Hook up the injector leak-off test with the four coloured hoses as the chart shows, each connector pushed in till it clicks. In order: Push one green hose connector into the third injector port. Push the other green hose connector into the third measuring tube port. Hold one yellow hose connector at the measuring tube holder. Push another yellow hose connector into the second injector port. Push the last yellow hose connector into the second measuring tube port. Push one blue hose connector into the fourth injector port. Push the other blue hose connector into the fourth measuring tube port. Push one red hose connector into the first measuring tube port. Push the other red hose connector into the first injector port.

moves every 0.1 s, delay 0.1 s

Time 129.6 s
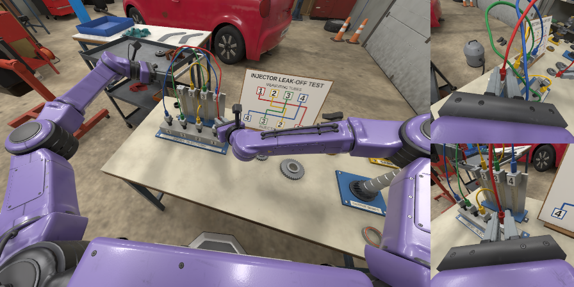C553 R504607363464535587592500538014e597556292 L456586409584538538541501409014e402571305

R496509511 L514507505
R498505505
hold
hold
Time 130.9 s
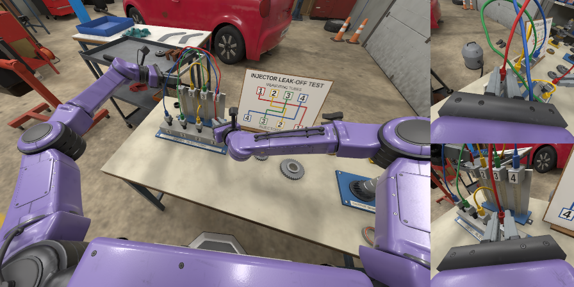C553 R501610365464533587592501538014e595559294 L461589409585536539542500409014e402573305

R500509500 L501509499
R500507500 L500507500
hold
hold
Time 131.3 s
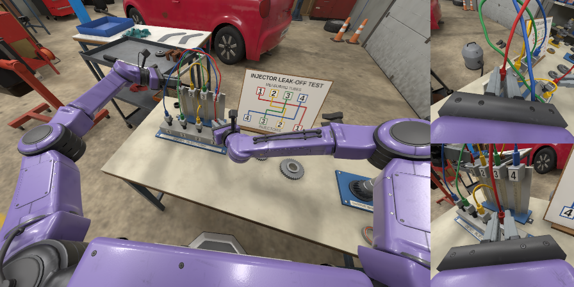C553 R501612365464532588592500538014e595560294 L461591409585535539542501409014e402574305

hold
R500509500 L500509500
R500513500 L500513500
R500517501 L500517500
R500519501 L500518500
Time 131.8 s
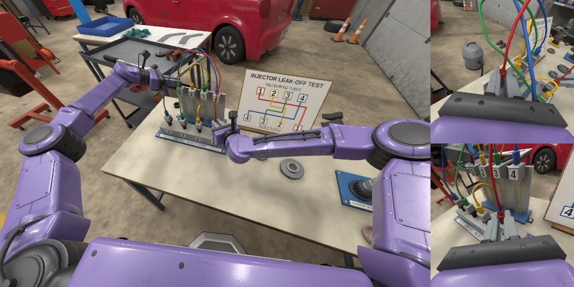C552 R501612365464531588592500538014e595562295 L461591410585535540542501409014e402575305

L500518501
R499515501 L500518501
hold
hold
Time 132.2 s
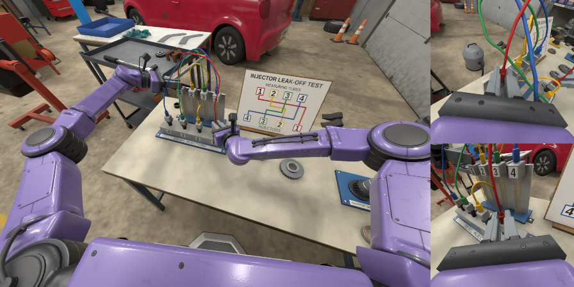C552 R501614366463529588592500538014e594563296 L460593410585534540542502409014e402576306

R500510501 L500509501
R500506501 L500505501
R500502501 L500502501
R500500501 L500500501
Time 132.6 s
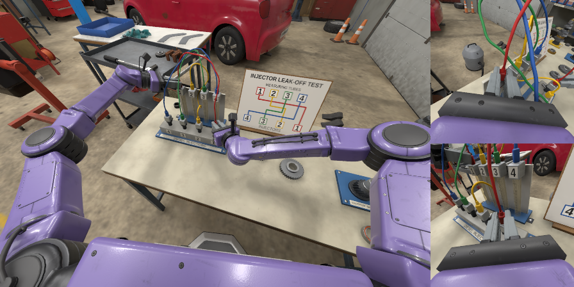C552 R501614365464530588592500538014e594562295 L461593410585534540542501409014e402576305

R500499501 L500499500
hold
R500499500
hold
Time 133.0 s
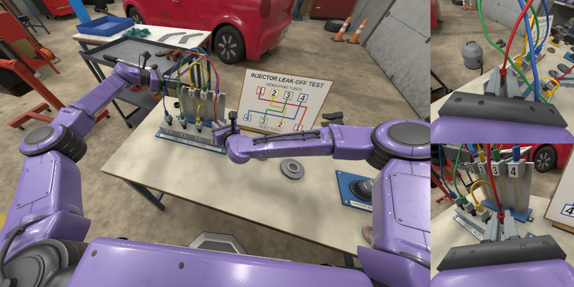C553 R501613365464533587592501538014e595561294 L461593409585536539542500409014e402574305

hold
hold
hold
L499498500
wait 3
R500499500501500500512 L500498500501500500512
